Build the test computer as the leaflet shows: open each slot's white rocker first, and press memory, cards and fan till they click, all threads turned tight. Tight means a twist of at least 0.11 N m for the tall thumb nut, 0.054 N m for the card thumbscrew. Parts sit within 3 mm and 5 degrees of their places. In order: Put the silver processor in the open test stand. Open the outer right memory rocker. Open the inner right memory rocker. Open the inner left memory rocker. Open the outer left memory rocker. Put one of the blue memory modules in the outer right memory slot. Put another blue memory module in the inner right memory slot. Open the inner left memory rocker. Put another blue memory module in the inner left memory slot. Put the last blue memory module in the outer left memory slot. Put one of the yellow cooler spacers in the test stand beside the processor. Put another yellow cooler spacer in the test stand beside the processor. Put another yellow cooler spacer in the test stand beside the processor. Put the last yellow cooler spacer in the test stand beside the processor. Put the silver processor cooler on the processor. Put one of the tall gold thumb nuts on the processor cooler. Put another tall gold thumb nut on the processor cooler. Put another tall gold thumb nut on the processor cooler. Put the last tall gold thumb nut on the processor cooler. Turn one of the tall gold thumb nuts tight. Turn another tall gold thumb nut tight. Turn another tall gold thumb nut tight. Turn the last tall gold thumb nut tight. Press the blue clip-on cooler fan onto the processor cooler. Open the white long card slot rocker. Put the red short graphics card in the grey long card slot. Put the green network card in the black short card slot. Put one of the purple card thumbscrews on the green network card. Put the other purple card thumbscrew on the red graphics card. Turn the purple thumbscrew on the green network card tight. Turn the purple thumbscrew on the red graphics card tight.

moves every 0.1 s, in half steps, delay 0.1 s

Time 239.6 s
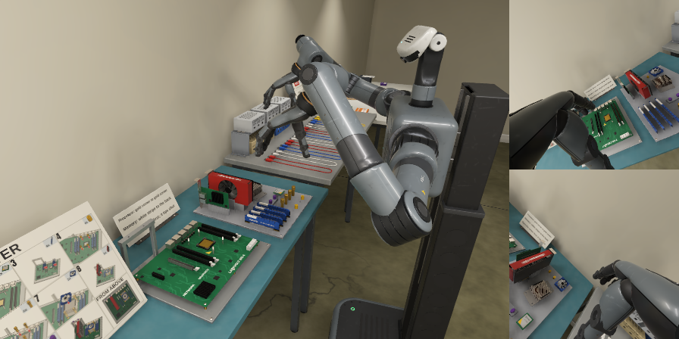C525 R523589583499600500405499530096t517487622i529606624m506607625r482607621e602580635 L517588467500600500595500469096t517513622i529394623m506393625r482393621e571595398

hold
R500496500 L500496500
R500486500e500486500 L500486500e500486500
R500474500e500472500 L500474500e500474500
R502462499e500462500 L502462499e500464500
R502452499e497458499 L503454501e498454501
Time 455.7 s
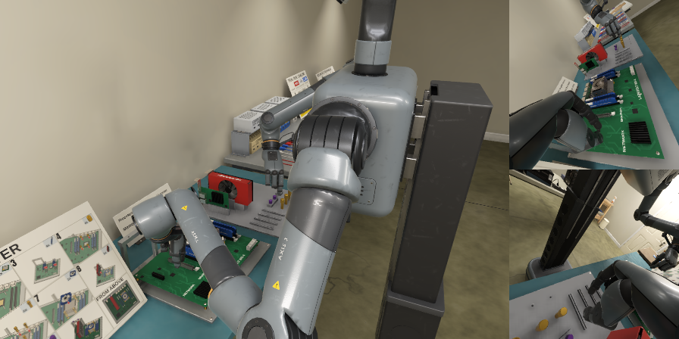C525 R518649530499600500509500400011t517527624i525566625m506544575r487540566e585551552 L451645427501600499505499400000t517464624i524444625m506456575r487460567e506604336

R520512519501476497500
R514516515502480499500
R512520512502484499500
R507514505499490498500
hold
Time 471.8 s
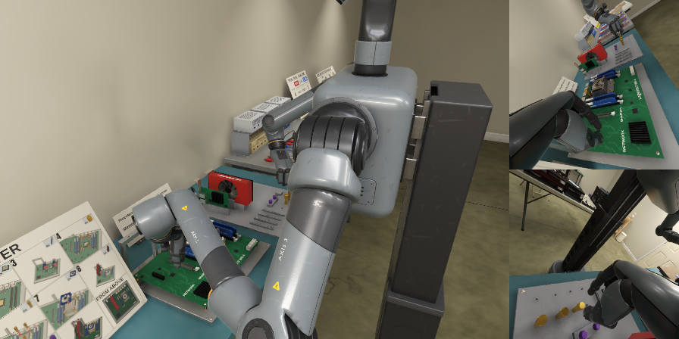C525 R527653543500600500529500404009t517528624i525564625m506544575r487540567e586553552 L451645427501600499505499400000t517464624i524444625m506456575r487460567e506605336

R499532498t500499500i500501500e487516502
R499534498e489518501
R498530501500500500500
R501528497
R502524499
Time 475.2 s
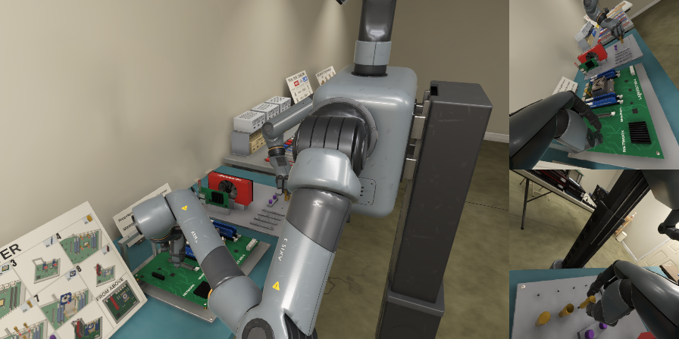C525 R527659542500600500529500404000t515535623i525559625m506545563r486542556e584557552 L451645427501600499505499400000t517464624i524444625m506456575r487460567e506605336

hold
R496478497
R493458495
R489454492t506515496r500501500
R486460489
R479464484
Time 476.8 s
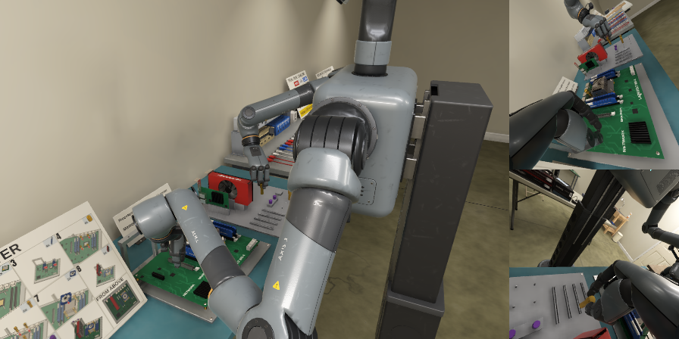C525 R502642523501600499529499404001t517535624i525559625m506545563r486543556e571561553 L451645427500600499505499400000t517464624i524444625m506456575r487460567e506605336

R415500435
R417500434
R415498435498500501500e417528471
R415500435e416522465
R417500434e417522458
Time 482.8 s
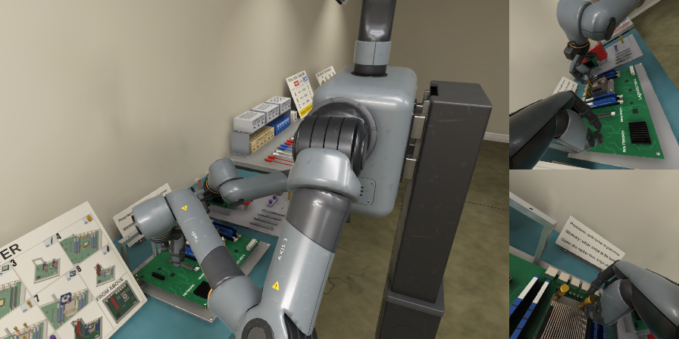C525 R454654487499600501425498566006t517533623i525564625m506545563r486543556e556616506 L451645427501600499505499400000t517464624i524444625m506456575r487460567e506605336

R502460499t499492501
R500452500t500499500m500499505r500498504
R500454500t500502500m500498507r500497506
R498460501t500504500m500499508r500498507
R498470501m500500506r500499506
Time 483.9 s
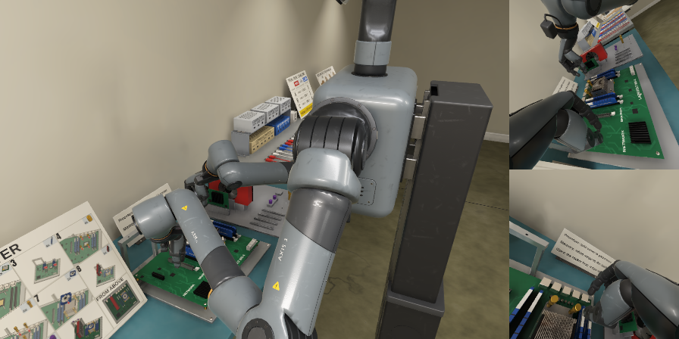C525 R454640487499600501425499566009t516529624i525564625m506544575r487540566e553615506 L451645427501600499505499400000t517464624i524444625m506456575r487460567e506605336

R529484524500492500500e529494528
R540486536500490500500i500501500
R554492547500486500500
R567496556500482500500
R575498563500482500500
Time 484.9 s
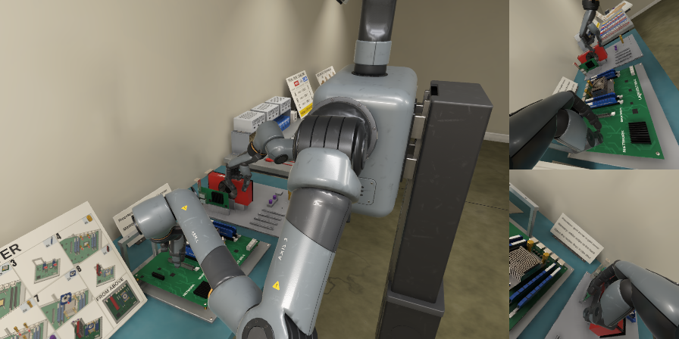C525 R486638514500600500409499541011t516527624i525566625m506544575r487540567e594603525 L451645427501600499505499400000t517464624i524444625m506456575r487460567e506605336

R579502566500480500500
R579502566500480500500
R580502568499480498500
R579502566499480498500
R575506562500480500500
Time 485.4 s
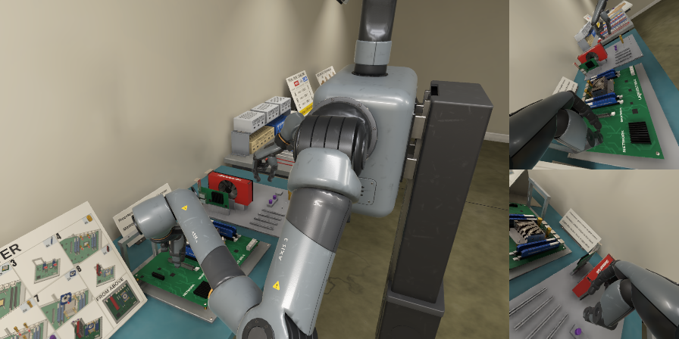C525 R509638533500600500403500523011t516527624i525566625m506544575r487540567e620578529 L451645427501600499505499400000t517464624i524444625m506456575r487460567e506605336

R567508556502482499500
R559510552502486499500
R548514543500488500500
R543520537499490498500e504460503
R538524533499490498500e504484498
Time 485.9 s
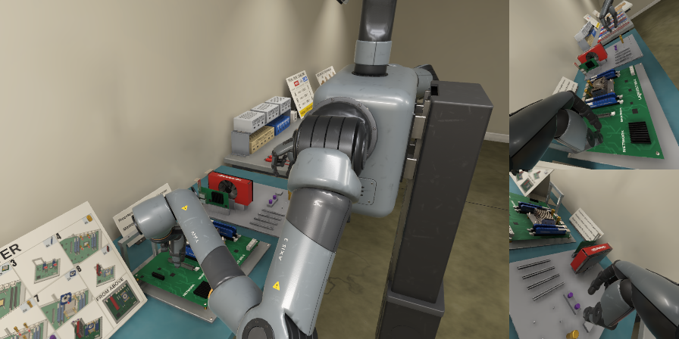C525 R525642546500600500400500508011t516527624i525566625m506544575r487540567e628555529 L451645427501600499505499400000t517464624i524444625m506456575r487460567e506605336

R531526527500490500500e502494499
R524528522502492499500e498506501
R518534514502492499500e501520497
R511538508500492500500e497528499
R504532503
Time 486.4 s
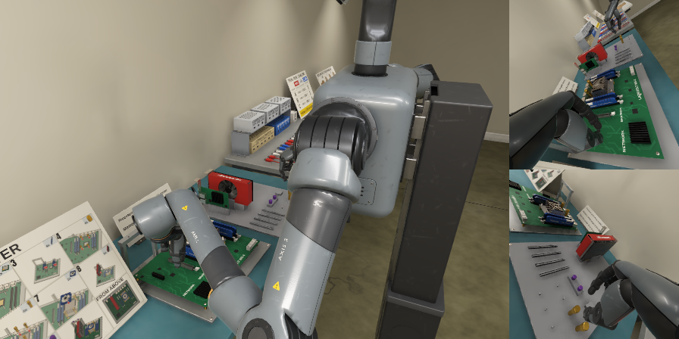C525 R532650552500600500400500499011t516527624i525566625m506544575r487540567e628555529 L451645427501600499505499400000t517464624i524444625m506456575r487460567e506605336

R503518501499498498500
hold
hold
R499498498
hold
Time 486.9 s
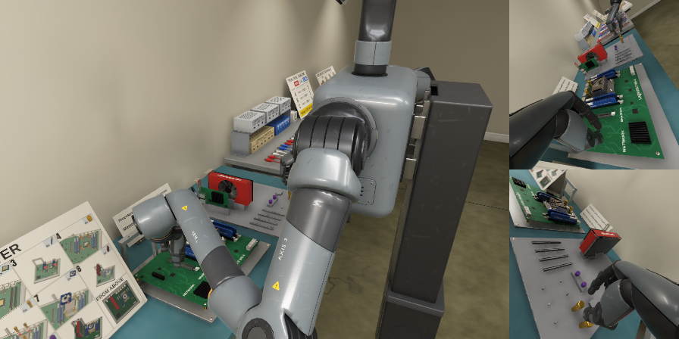C525 R533653552500600500400500497011t516527624i525566625m506544575r487540567e627557529 L451645427501600499505499400000t517464624i524444625m506456575r487460567e506605336

hold
R498516501
R497530499
R499534498
R500530500
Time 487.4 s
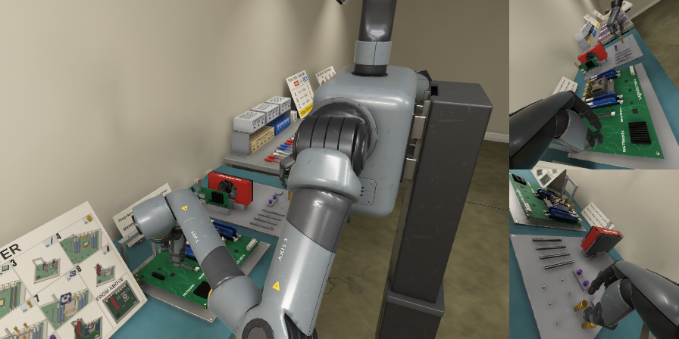C525 R532657552501600499400501497011t516527624i525566625m506544575r487540567e626560530 L451645427501600499505499400000t517464624i524444625m506456575r487460567e506605336

R500526500
R500524500
hold
R500504500
hold
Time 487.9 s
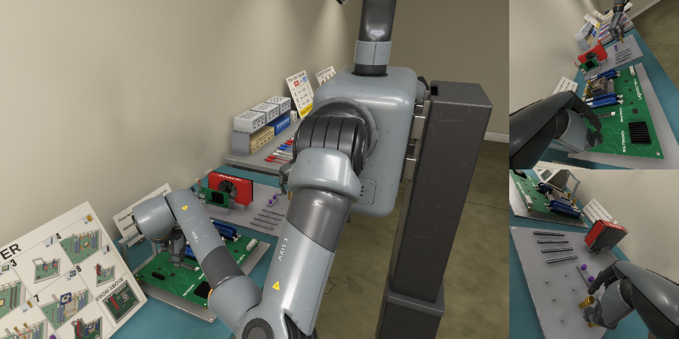C525 R532663552500600499400500497011t516527624i525566625m506544575r487540567e625564530 L451645427501600499505499400000t517464624i524444625m506456575r487460567e506605336

hold
Rt501504500i500497500
Rt500506500i499494500
hold
Rt500505500i499494500
Rt500505500i499494500
Rt501503499i500496499
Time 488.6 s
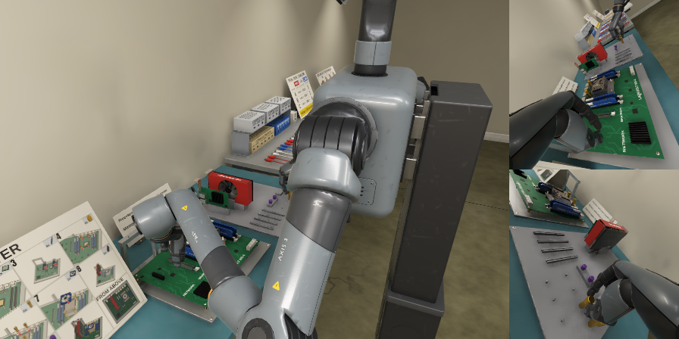C525 R532663552500600500400500497003t517532624i525560626m506544575r487540567e625564530 L451645427501600499505499400000t517464624i524444625m506456575r487460567e506605336

Rt501509497i499491496m500500498r500500498
Rt502514495i499486494m500500497r500500497
Rt502516494i499485493
R500492500t503516495i499484494m500500497r500500497
R500484500m500500497r500500497
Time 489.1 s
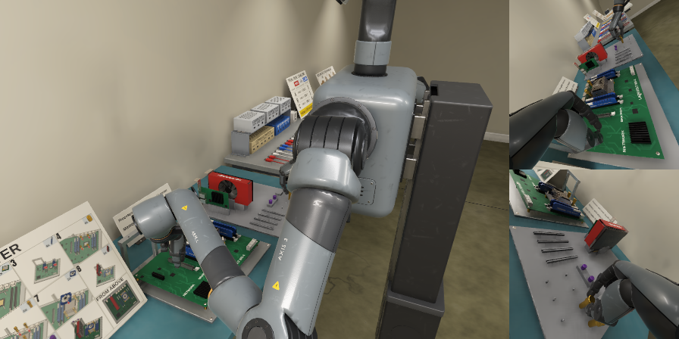C525 R532663552500600499400500497000t515534623i524558625m506544572r487540564e625564530 L451645427501600499505499400000t517464624i524444625m506456575r487460567e506605336

R500482500m500500497
R500484500m500500497r500500497
R500490500
Rt505515495m500500497r500501497
hold
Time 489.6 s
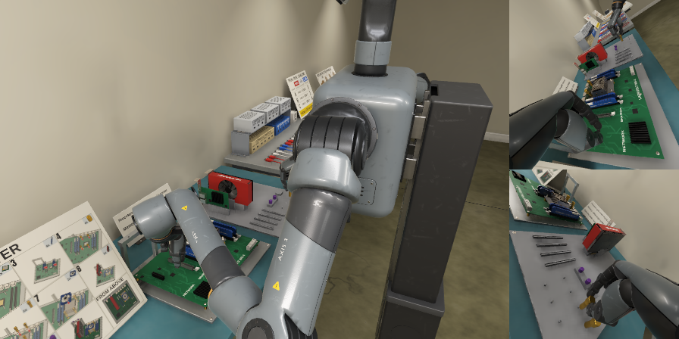C525 R532659552500600500400500497000t514534623i524558625m506544567r487541560e626562530 L451645427501600499505499400000t517464624i524444625m506456575r487460567e506605336

Rm500500497r500501498
hold
hold
R485494478500488500500t506515495m500501499r500501499
R466490454500474500500
R453488436500462500500
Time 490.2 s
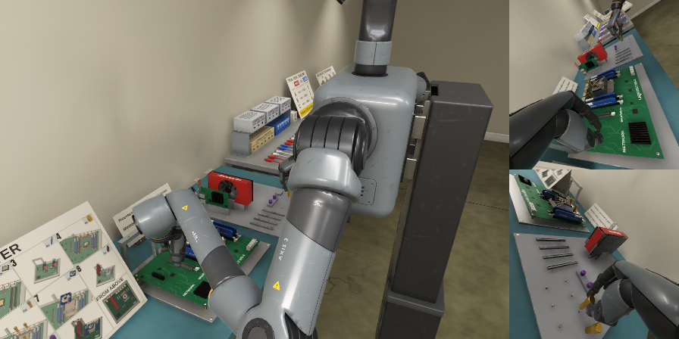C525 R530659549500600500400500491000t515534623i524558625m506544564r487542557e625561531 L451645427501600499505499400000t517464624i524444625m506456575r487460567e506605336

R446486426497456499500
R441484420497454499500
R441482420500452500500
R440482418498452501500
R442482417497452499500
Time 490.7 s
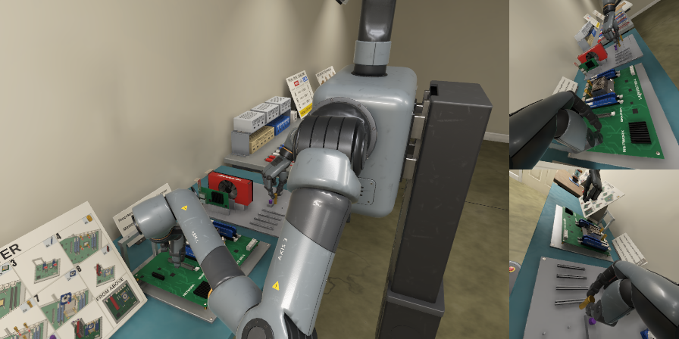C525 R515655529501600500413501451001t516534623i524558625m506545563r486543556e613562540 L451645427501600499505499400000t517464624i524444625m506456575r487460567e506605336

R440482418497452499500
R440484418497452499500
R439484421498452501500
R441482420498454501500
R440482418497454499500
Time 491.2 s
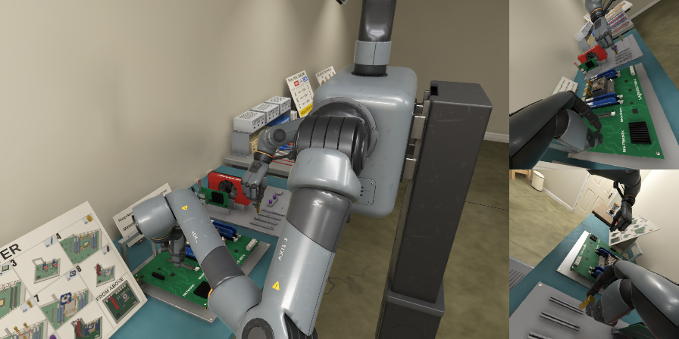C525 R498650506502600499444501417001t516534623i524558625m506545563r486543556e595577544 L451645427501600499505499400000t517464624i524444625m506456575r487460567e506605336

R440484418497452499500
R441484420497452499500
R441484420497454499500
R441484420496454502500
R441484420496454502500
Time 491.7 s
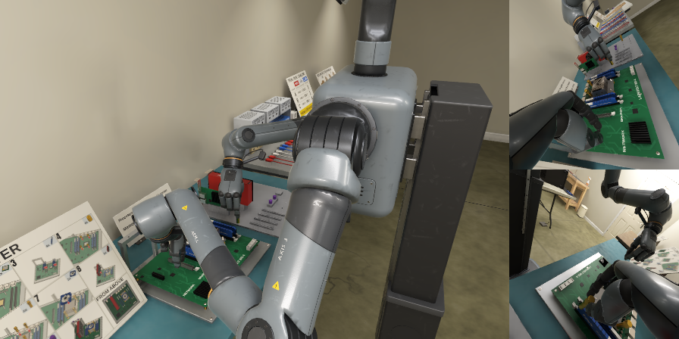C525 R482646484503600499486499401001t516534623i524558625m506545563r486543556e566590541 L451645427501600499505499400000t517464624i524444625m506456575r487460567e506605336

R445488424498458501500
R451492432498462501500
R464496449498470501500
R474502464498478501500
R481512476500484500500
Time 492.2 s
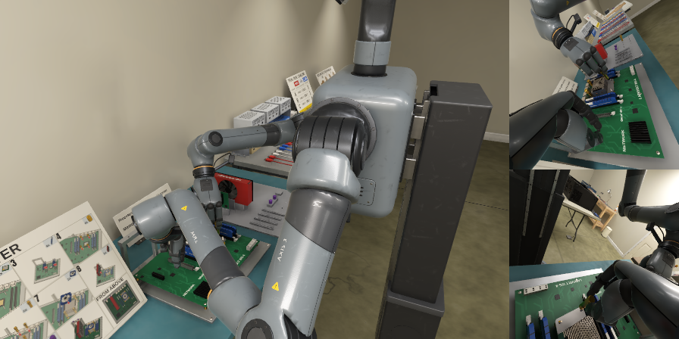C525 R469644466504600498522497402001t516534623i524558625m506545563r486543556e539593531 L450645427501600499505499400000t517464624i524444625m506456575r487460567e506605336

R487518482500488500500
R493524490
R498526496
R501518502
hold
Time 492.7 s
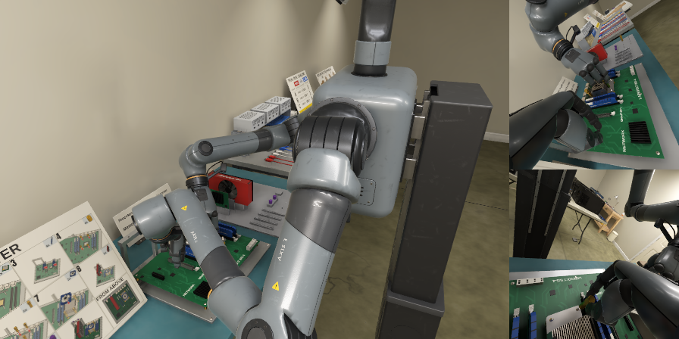C525 R467650463504600498529497404001t516534623i524558625m506545563r486543556e533594525 L451645427501600499505499400000t517464624i524444625m506456575r487460567e506605336

hold
hold
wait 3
R499506498
R498514496497498499500
R498518496t506515495i498483493
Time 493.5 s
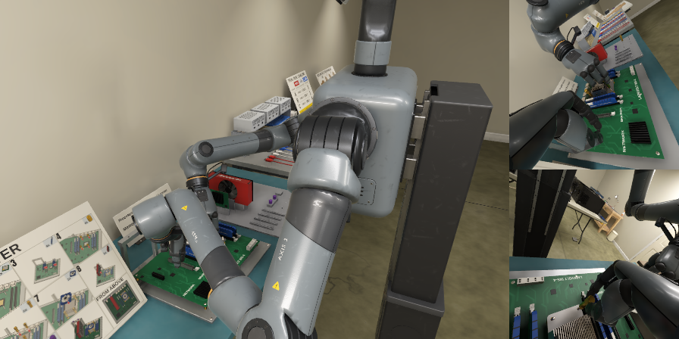C525 R466651463504600498529497404001t516534623i524558625m506545563r486543556e533594525 L451645427501600499505499400000t517464624i524444625m506456575r487460567e506605336

R498516501
hold
R500502500
hold
hold
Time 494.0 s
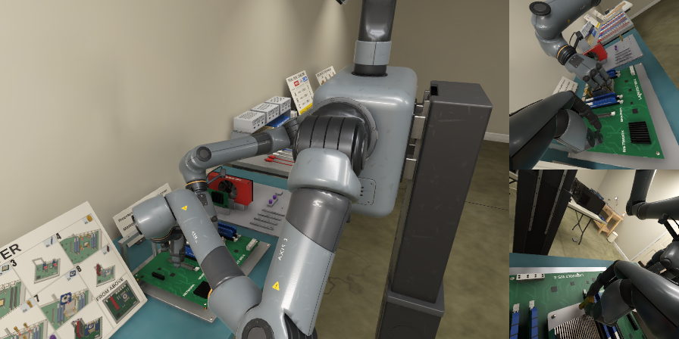C525 R466654463504600497530496405001t517534623i524558625m506545563r486543556e533595524 L451645427501600499505499400000t517464624i524444625m506456575r487460567e506605336

R500502500
R500504500500504500500
R500504500500520500500
R501504502500542500500
R503504505500570500500
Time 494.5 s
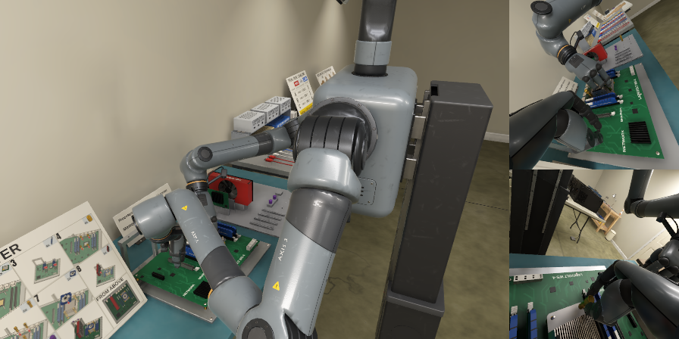C525 R466654463504600497524496403001t517534623i524558625m506545563r486543556e534595524 L451645427501600499505499400000t517464624i524444625m506456575r487460567e506605336

R504504507500594500500
R504504507500606500500
R503502505498608501500e604548485
R503502505498606501500
R504500503501606502500e595568420
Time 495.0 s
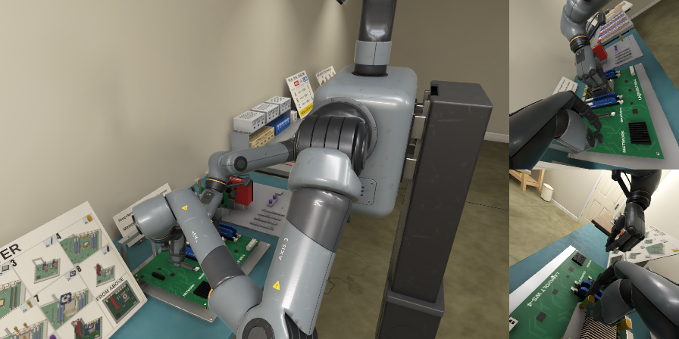C525 R466654464501600495443497418001t517534623i524558625m506545563r486543556e557604527 L451645427501600499505499400000t517464624i524444625m506456575r487460567e506605336

R504502503501608502500
R505502502501608502500
R505500502501608502500
R504502500502608499500e516530381
R504500500502608499500e474514437
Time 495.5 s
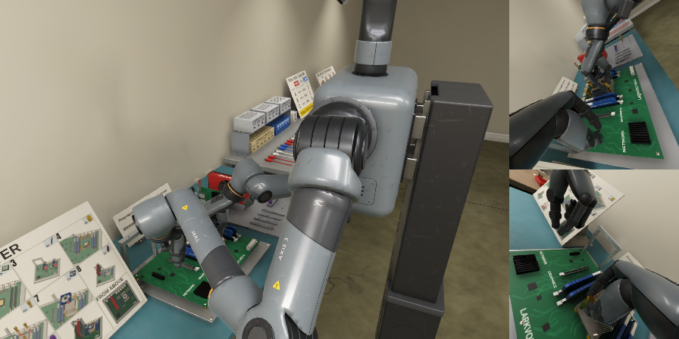C525 R467654465496600496400496504001t517534623i524558625m506545563r486543556e576620498 L451645427501600499505499400000t517464624i524444625m506456575r487460567e506605336

R504500500503600501500e445504478
R503500501503564501500e454500493
hold
Rt504515496i499484493
hold
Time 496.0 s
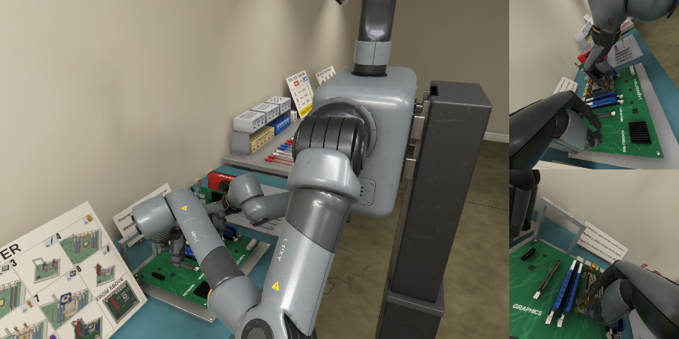C525 R468654465494600500425496566001t517534623i524557625m506545563r486543556e569622489 L451645427501600499505499400000t517464624i524444625m506456575r487460567e506605336

R498500501500502500500
hold
Rt502508498i499492497
Rt500501500i500501500
Rt500499500i500501500
Rt500499500i500502500
Rt501498500i500502500
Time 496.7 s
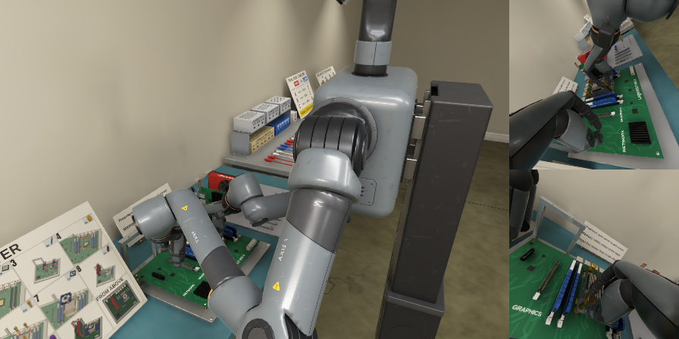C525 R467653465494600500426496567004t516531624i525559625m506545563r486543556e568622489 L451645427501600499505499400000t517464624i524444625m506456575r487460567e506605336

Rt501498500i500503500
Rt501496499i501506500m500499504r500499504
Ri501507500m500499507r500498506
Rt500499500i501507501m500499509r500498507
Ri501507501m500500506r500499505
R501492502m500500504r500500504e496498511
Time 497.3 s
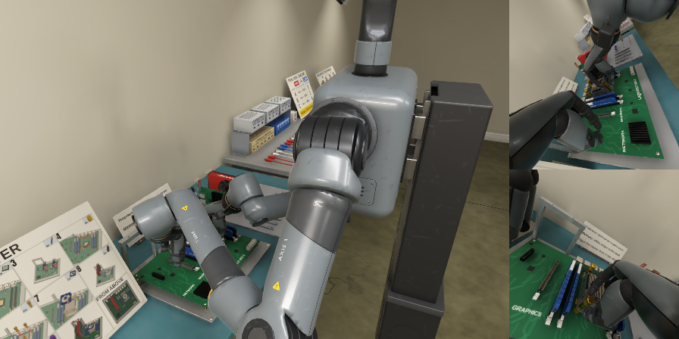C525 R467653465494600500426495567010t517527623i525564624m506543570r487541562e568622489 L451645427501600499505499400000t517464624i524444625m506456575r487460567e506605336

R501474502t500501500e485496523
R500458500i500499500m500500502r500500502e480496523
R499452498i500497500
R500454500i500497500
R500460500i500498500
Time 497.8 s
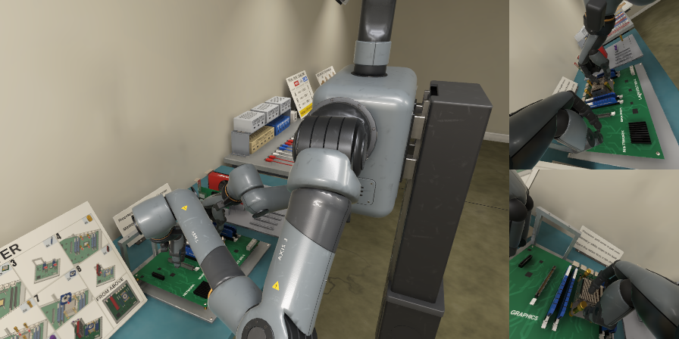C525 R467646465494600500426495567010t517528624i525567625m506543575r487540566e565621493 L451645427501600499505499400000t517464624i524444625m506456575r487460567e506605336

R500472500
hold
hold
hold
R518502523500496500500t500499500i500501500
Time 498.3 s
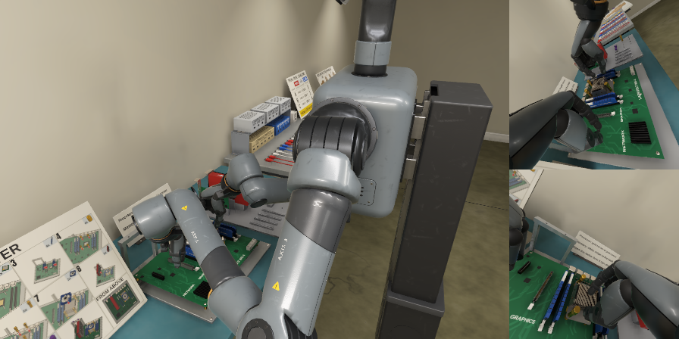C525 R468640465494600500426496567009t517528624i525565625m506543575r487540567e564621492 L451645427501600499505499400000t517464624i524444625m506456575r487460567e506605336

R534504548500492500500
R549504568500490500500e567488556
R557506581502488499500e581480565
R562508586501488497500e591472563
R562508586499488498500e593462559
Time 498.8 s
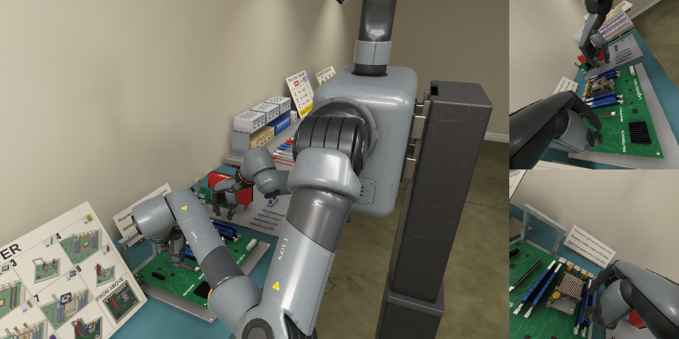C525 R477641479495600501421495561010t517528624i525566625m506543575r487540567e578619503 L451645427501600499505499400000t517464624i524444625m506456575r487460567e506605336

R562506586499488498500
R562506586502488499500
R562506586502488499500
R563508587501488497500
R562508586501488497500e582412540
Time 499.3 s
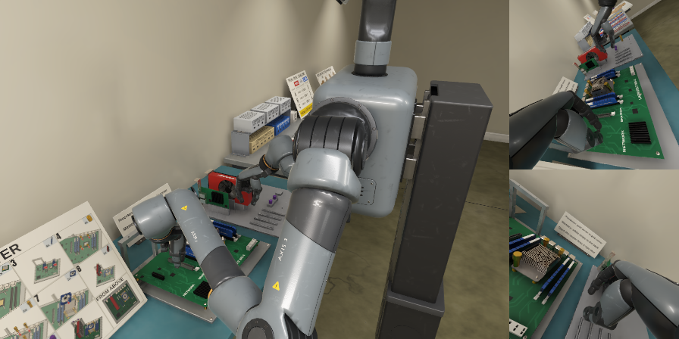C525 R494643502496600500414497551011t517527624i525566625m506543575r487540567e604605517 L451645427501600499505499400000t517464624i524444625m506456575r487460567e506605336

R562506586502488499500e575404535
R560506586500488500500
R562508586499488498500
R562508586501488497500
R562506586502488499500
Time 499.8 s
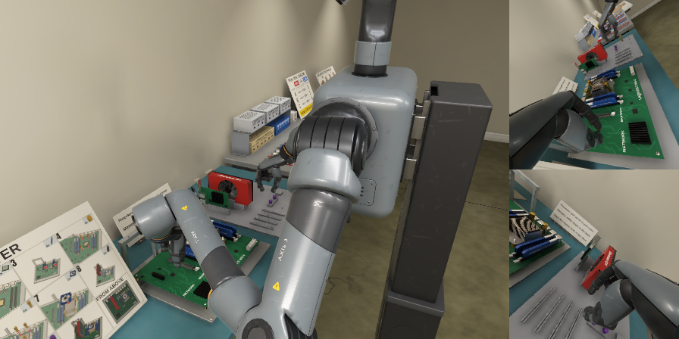C525 R511645526498600499409498540011t517527624i525566625m506543575r487540567e623579525 L451645427501600499505499400000t517464624i524444625m506456575r487460567e506605336

R562508586502488499500
R560508586501488497500
R556510582501490497500
R552512575500490500500
R542512559500492500500
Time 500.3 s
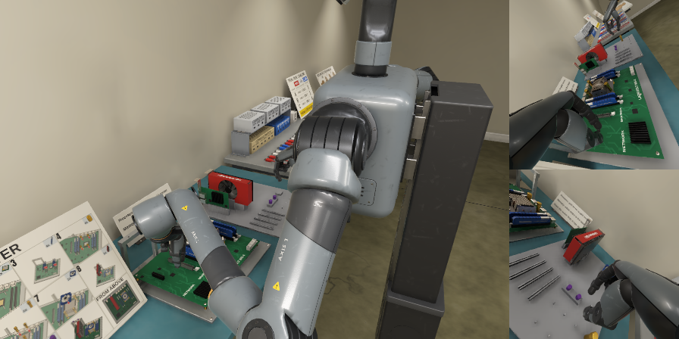C525 R528648549499600500404500530011t517527624i525566625m506543575r487540567e628555529 L451645427501600499505499400000t517464624i524444625m506456575r487460567e506605336

R530514543502494499500
R521520530501496497500
R516524519
R507516510500498500500
hold
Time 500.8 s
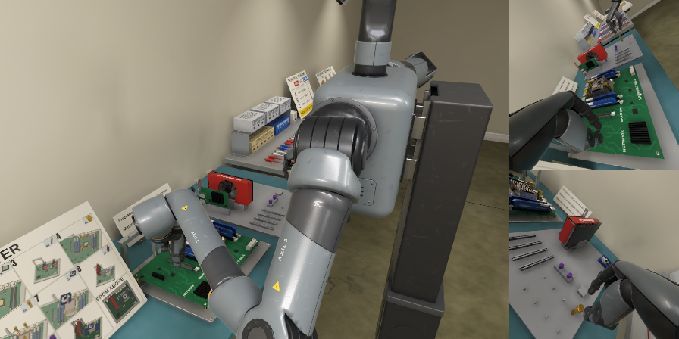C525 R536652560500600500403500524011t517527624i525566625m506543575r487540567e624547533 L451645427501600499505499400000t517464624i524444625m506456575r487460567e506605336

hold
hold
hold
R500514500
R500530500
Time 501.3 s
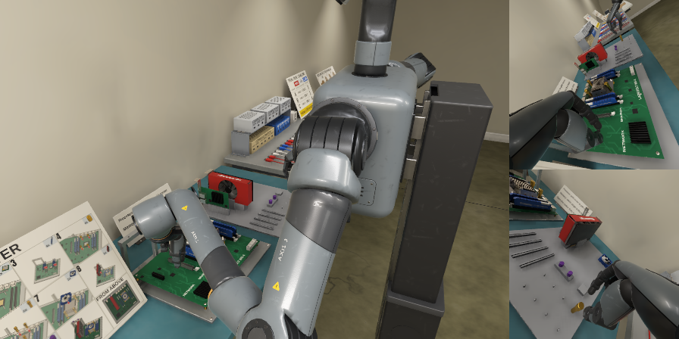C525 R536653561500600500403500524011t517527624i525566625m506543575r487540567e624547533 L451645427501600499505499400000t517464624i524444625m506456575r487460567e506605336

R500534500
R502532499
R502528499
R500522500
R500512500
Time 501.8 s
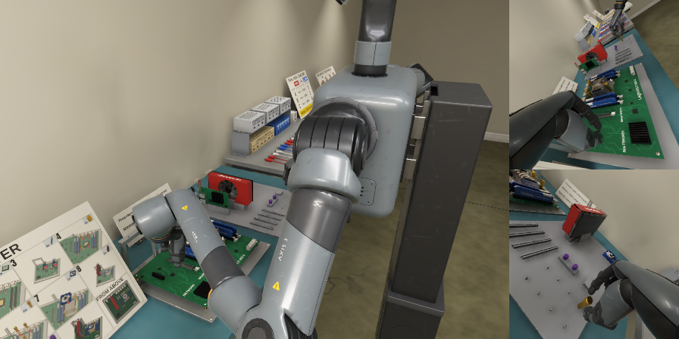C525 R537662561500600500403500524011t517527624i525566625m506543575r487540567e624556533 L451645427501600499505499400000t517464624i524444625m506456575r487460567e506605336

hold
R500500500
hold
Rt500503500i500497500
Rt500505500i500495500
Rt500505500
Rt500505500i500495500
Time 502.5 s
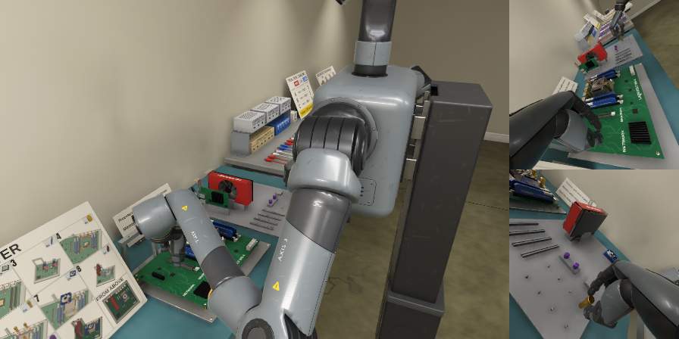C525 R536663561500600500403500523006t517531624i525562625m506543575r487540567e624557533 L451645427501600499505499400000t517464624i524444625m506456575r487460567e506605336

Rt500504500i500495500
Rt500500499i500498500
Rt500506498i499494498m500500499r500500499
Rt501512496i499489495m500500497r500500497
Rt502516495i499485494
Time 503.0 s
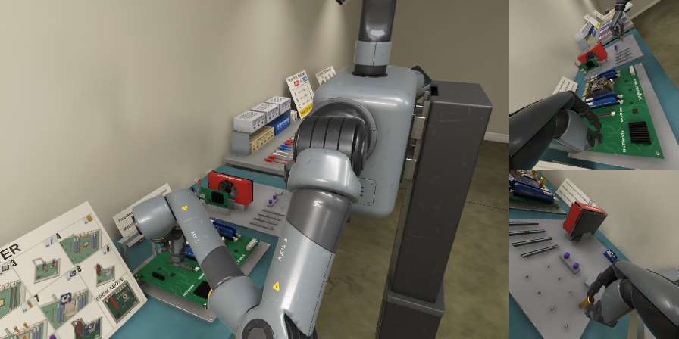C525 R537663561500600500403500523002t516533623i525559625m506543574r487540566e624557533 L451645427501600499505499400000t517464624i524444625m506456575r487460567e506605336

R500492500m500500497r500500497
R499486498t504515495m500500497r500500497
R499482498m500500497r500500497
R500484500t503510497i499491496m500500497r500500497
R500490500t503505499i499494498m500500497r500500497
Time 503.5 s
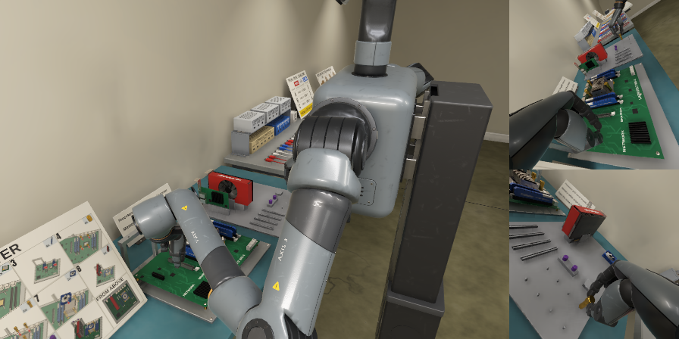C525 R536660560500600500403500524000t515535623i525558625m506544569r487540561e624555533 L451645427501600499505499400000t517464624i524444625m506456575r487460567e506605336

Rm500500497
Rm500500497r500501498
hold
hold
Rm500501499r500501499
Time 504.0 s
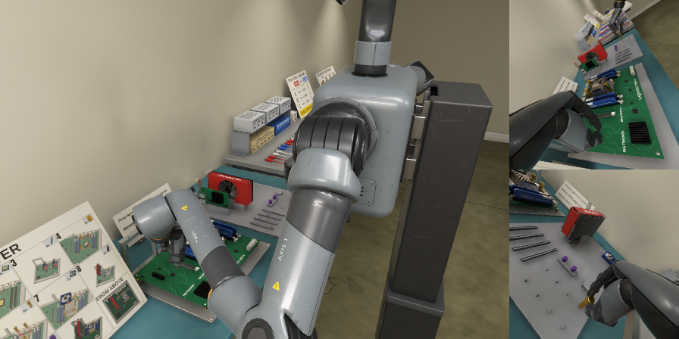C525 R537660560500600500403500524001t516533623i525559625m506544565r487541558e624554533 L451645427501600499505499400000t517464624i524444625m506456575r487460567e506605336

Re509510491
R501498502e517526480
Re518530478
Re520538472
R500500500e523548464
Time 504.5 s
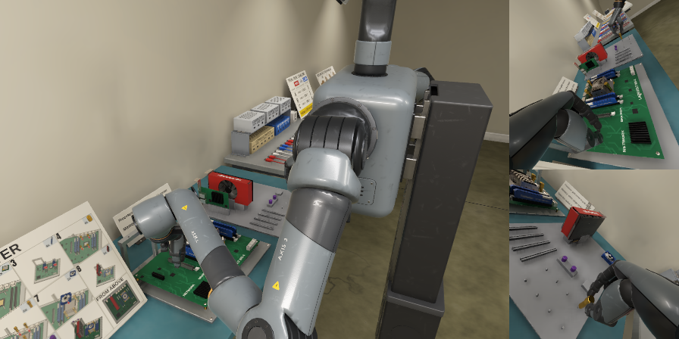C525 R537659561500600499403500523002t517533623i525559625m506545564r487542557e627558530 L451645427501600499505499400000t517464624i524444625m506456575r487460567e506605336

Re523558456
R500500500502502499500e519566448
Re513572445
Re505576442
Re500552458
